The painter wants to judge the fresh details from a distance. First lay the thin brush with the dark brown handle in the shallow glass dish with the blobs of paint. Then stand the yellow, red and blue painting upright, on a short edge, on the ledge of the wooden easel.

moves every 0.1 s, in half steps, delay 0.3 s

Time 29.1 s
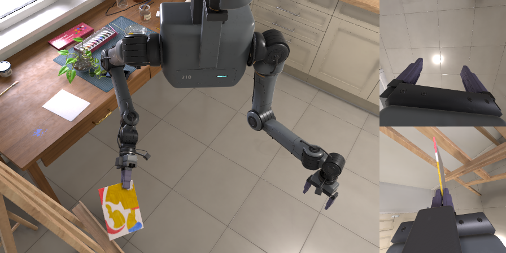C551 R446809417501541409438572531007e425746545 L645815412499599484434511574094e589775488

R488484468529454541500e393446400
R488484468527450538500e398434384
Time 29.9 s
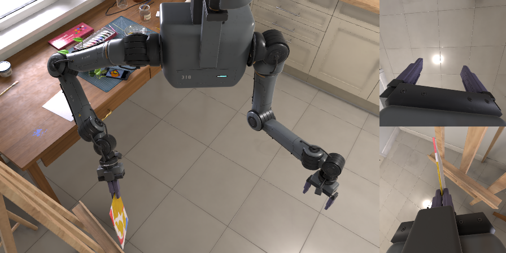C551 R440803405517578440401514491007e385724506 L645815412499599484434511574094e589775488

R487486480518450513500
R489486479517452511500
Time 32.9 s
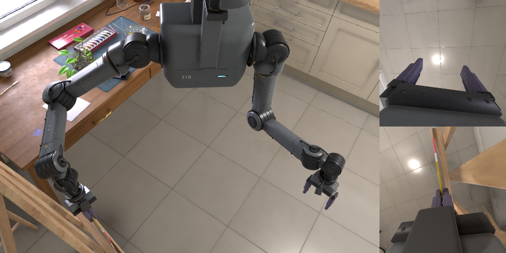C551 R420804383526594480429505430007e389728468 L645815412499599484434511574094e589775488

R495502496
R494504492
R494504492
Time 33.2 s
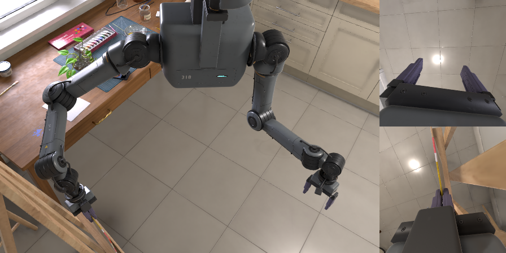C551 R420804383526594480429505430007e389728468 L645815412499599484434511574094e589775488

R495504494
R495508498
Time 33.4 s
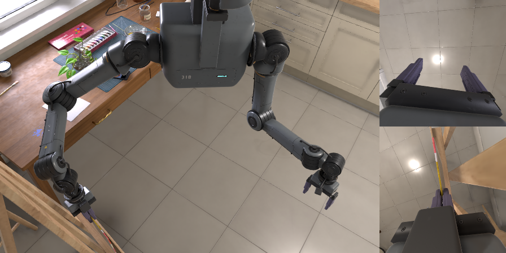C551 R420805383526594480429505430007e390728468 L645815412499599484434511574094e589775488

R497510499
R499510498
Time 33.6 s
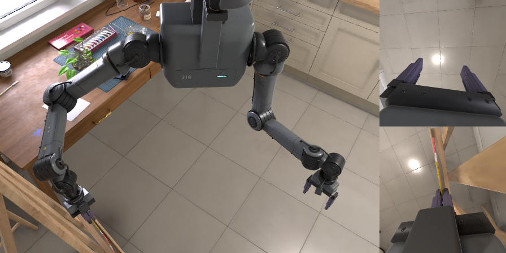C551 R419805382526594480429505430007e390728467 L645815412499599484434511574094e589775488

R499508498
R500508500
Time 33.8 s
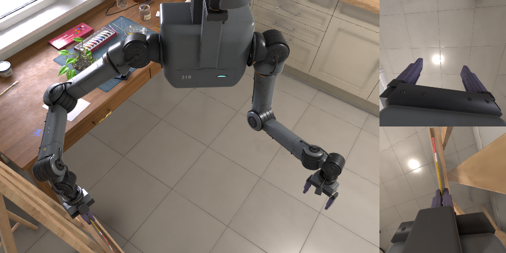C551 R419806382526594480429505430007e390729467 L645815412499599484434511574094e589775488

R501510502
R500512500
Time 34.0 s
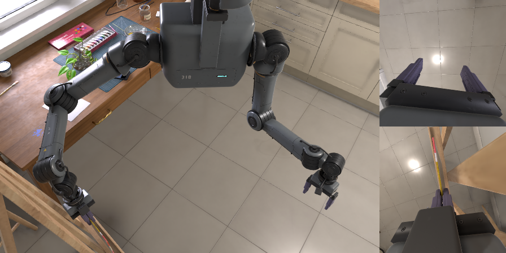C551 R419807381526594480429505430007e391729467 L645815412499599484434511574094e589775488

R500510500
R500510500
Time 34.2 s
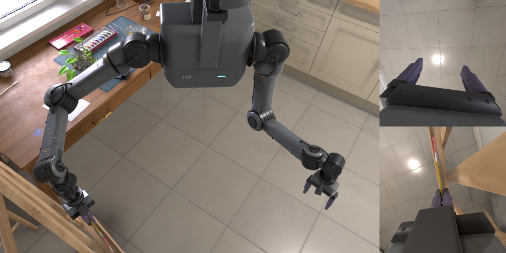C551 R419808381526594480429505430007e391729467 L645815412499599484434511574094e589775488

R500510500
R500510500
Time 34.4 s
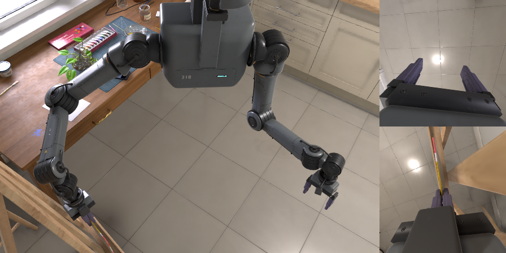C551 R418810381526594480428505430007e391730466 L645815412499599484434511574094e589775488

R500510500
R501500502
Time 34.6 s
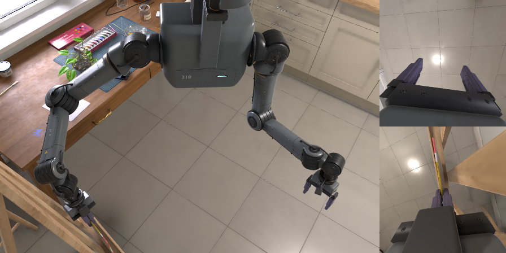C551 R418811381526594480428505430007e391730467 L645815412499599484434511574094e589775488

hold
hold
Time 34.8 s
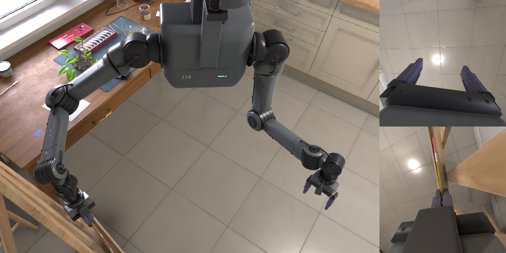C551 R418811381526594479428504430007e392731466 L645815412499599484434511574094e589775488

R500500500
hold
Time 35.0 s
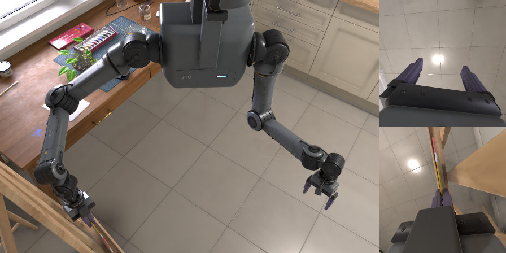C551 R418811381526594480428504430007e392731466 L645815412499599484434511574094e589775488

hold
R500500500501500502540
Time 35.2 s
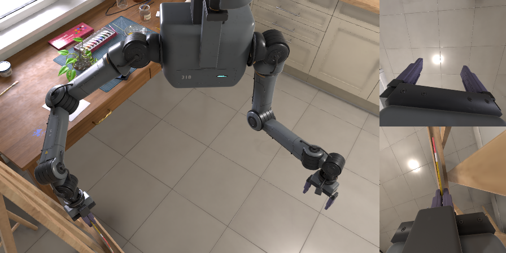C551 R419811381526594479428504430007e391731467 L645815412499599484434511574094e589775488

R500500500501500502540
R500500500502500499540
R500500500502500499540
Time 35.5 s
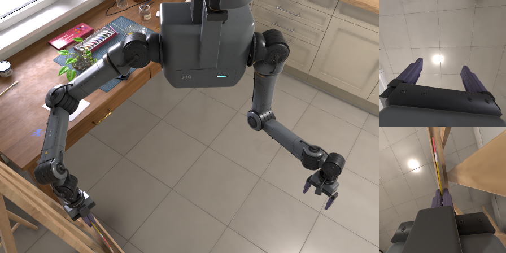C551 R419811381526594480428505430007e392731466 L645815412499599484434511574094e589775488

R500500500500500500540
R500500500500500500540
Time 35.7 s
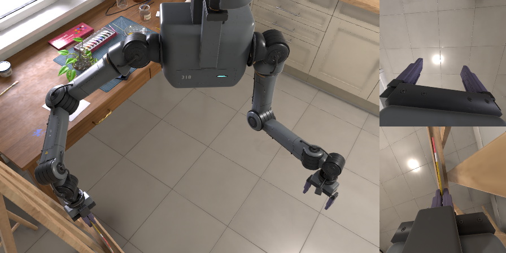C551 R419811381525595480428504430007e392731466 L645815412499599484434511574094e589775488

R500500500500500500533
hold
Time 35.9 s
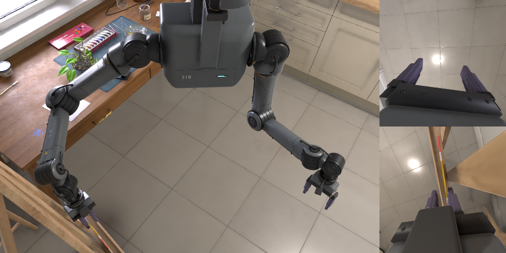C551 R419811381526595480428505430034e392731466 L645815412499599484434511574094e589775488

hold
hold
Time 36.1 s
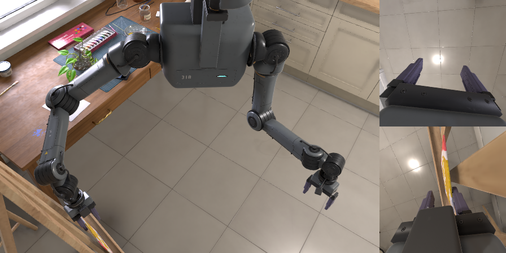C551 R419811381526595480428505430047e392731466 L645815412499599484434511574094e589775488

hold
hold
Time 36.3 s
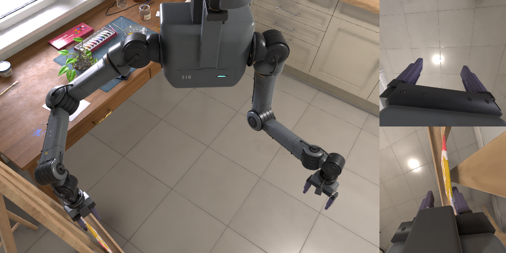C551 R419811381526595480428505430055e392731466 L645815412499599484434511574094e589775488

R499490503
R498466505
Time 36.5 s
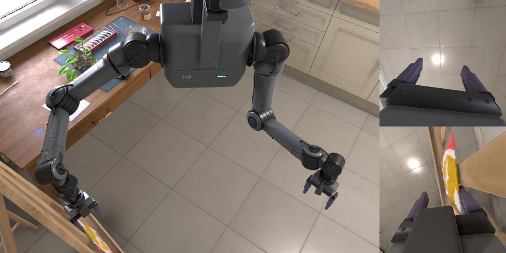C551 R419811381526595480428505430080e392731466 L645815412499599484434511574094e589775488

R503444514
R516436530
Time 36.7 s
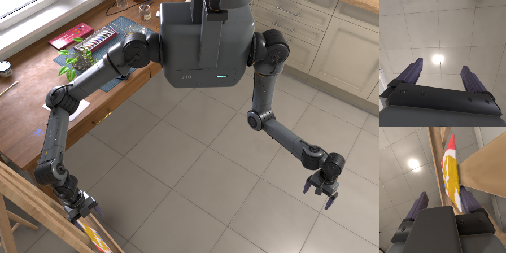C551 R419811381526595480428505430080e392731466 L645815412499599484434511574094e589775488

R535444549
R559468566
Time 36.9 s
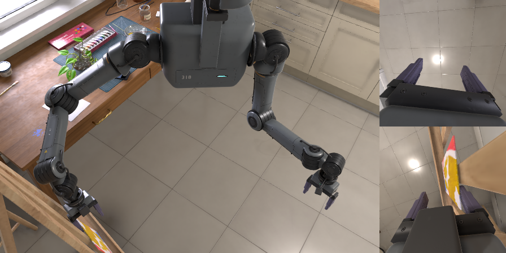C551 R419808382526595480428505430080e391729467 L645815412499599484434511574094e589775488

R568488570
R558496555
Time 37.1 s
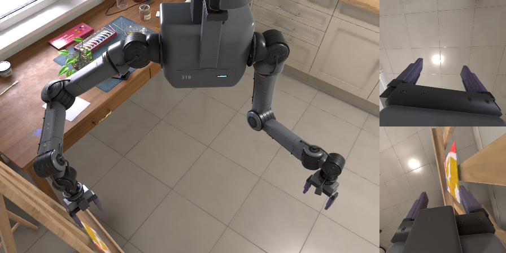C551 R420800385525595480428505430080e388725469 L645815412499599484434511574094e589775488

R536496535
R515498515
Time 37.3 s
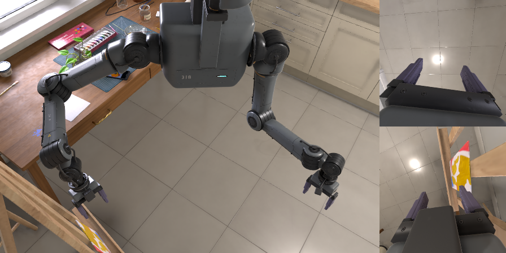C551 R426796392525595480428504430080e385721474 L645815412499599484434511574094e589775488

hold
hold
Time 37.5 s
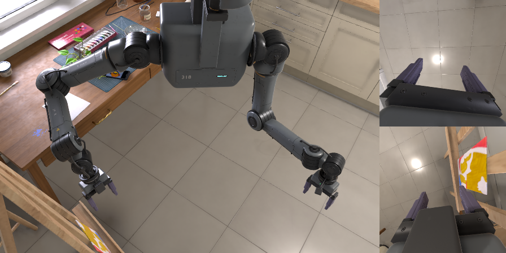C551 R433796398525595480428505430080e383719477 L645815412499599484434511574094e589775488

hold
hold
